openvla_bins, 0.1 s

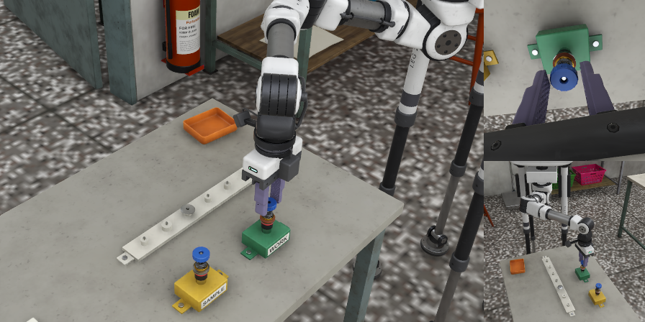R 48 72 1216, -4 79 61, 61 -46 64, 34. Base. Camera 909, 4 -78 -62

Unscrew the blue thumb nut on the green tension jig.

127 128 128 126 161 152 79 128 128 128
